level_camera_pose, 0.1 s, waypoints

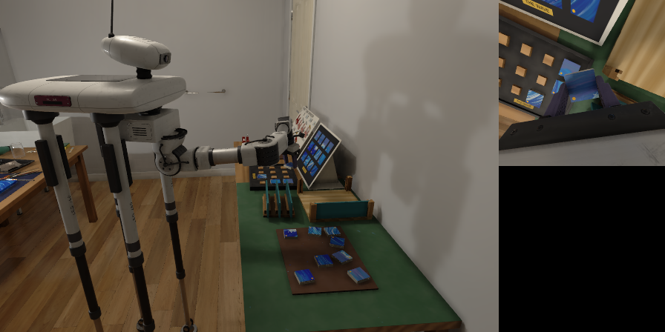R 199 581 1436, 18 97 14, 62 0 -79, 49. Base. Camera 725, -1 38 93, 100 2 0
R550645609518597514562500421049 B500500500

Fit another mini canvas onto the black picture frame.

R549649631520598509540501408039 B501500500
